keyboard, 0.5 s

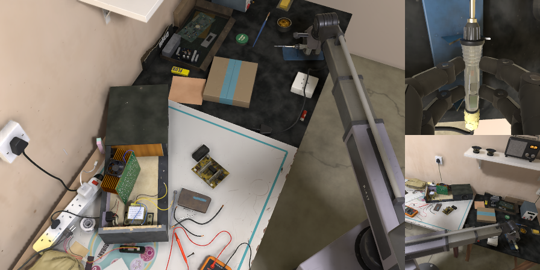R 422 1265 1218, 1 90 43, 1 -43 90, 12, tips 19 -14 146, 18 14 146, -18 13 146, -18 -15 146. Camera 2032, -1 85 53, 100 2 0

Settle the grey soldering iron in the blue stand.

> d2 f2 x12
